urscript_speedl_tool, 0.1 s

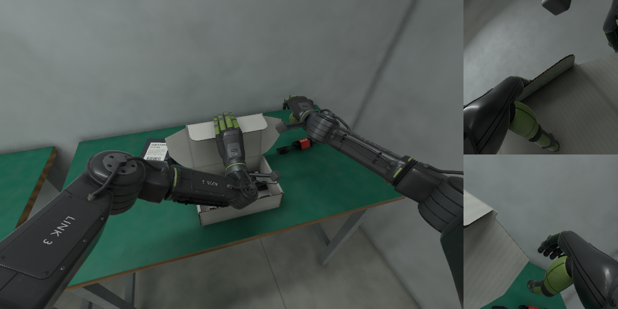R 200 438 640, -6 81 59, -9 -59 80, 56, tips 15 11 124, 21 82 125, 4 83 125, -13 83 122, -27 85 109. L -4 433 538, -18 39 90, 9 92 -38, 96, tips 15 12 123, 21 -106 124, 4 -106 125, -13 -107 122, -28 -105 102. Base. Head -3 44. Camera 634, 0 70 71, 100 0 0

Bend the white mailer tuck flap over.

speedl(in_tool([0.000, 0.000, 0.000, 0.00, 0.00, 0.00]), a=5) # right
rq_move(105) # right
set_thumb([0.000, 0.000, 0.000]) # right
set_index([0.000, 0.000, 0.000]) # right
set_middle([0.000, 0.000, 0.000]) # right
set_ring([0.000, 0.000, 0.000]) # right
set_little([0.000, 0.000, 0.000]) # right
speedl(in_tool([-0.004, -0.014, -0.029, -0.34, -0.03, 0.06]), a=5) # left
rq_move(0) # left
set_thumb([0.000, 0.000, 0.000]) # left
set_index([0.000, 0.000, 0.000]) # left
set_middle([0.000, 0.000, 0.000]) # left
set_ring([0.000, 0.000, 0.000]) # left
set_little([0.000, 0.000, 0.000]) # left
set_base([0.000, 0.000, 0.00])
set_head([0.00, 0.00])
